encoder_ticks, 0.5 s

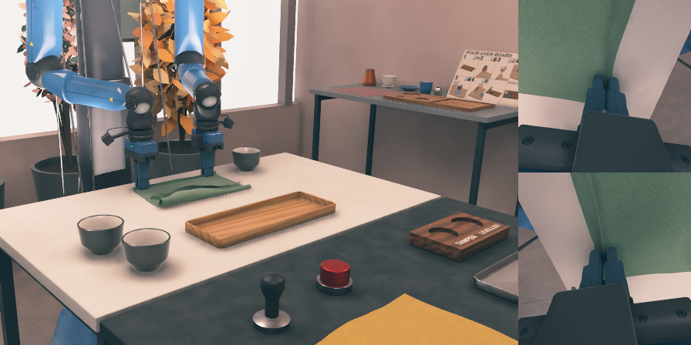R joints -24 -14 100 0 -86 -64, 318 -107 853, 0 0 -100, 100 -2 0, 8. L joints -25 -13 100 0 -86 -67, 321 104 853, 0 0 -100, -100 2 0, 6. Torso joints 830. Base. Camera 1643 -837 1316, -73 63 -27, 65 76 2
1770,1890,3187,2049,1065,1316,8,1766,1897,3182,2048,1064,1290,6,830,0,0,2048

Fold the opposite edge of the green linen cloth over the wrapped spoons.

1778,1900,3174,2049,1070,1308,3,1773,1908,3165,2048,1070,1284,1,830,0,0,2048
